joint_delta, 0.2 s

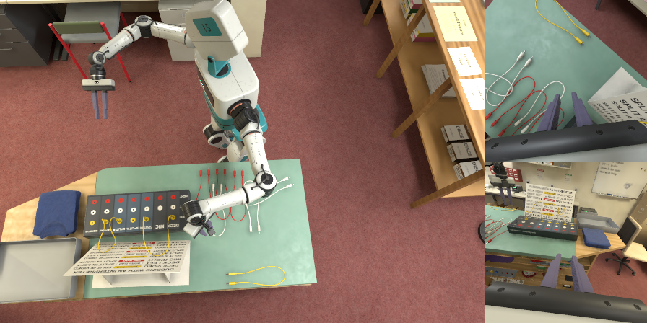R joints 89 45 -79 78 -53 51 -46, 631 -94 199, 34 80 -49, 92 -39 0, 26. L joints 129 79 -116 84 -92 108 120, 387 578 134, -8 13 -99, 88 48 -1, 29. Torso joints 355. Base. Camera 376 839 1507, -18 -33 -93, -91 42 2

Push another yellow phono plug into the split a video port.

R500500500500500500501500 L498528514438507486502500 B500500500
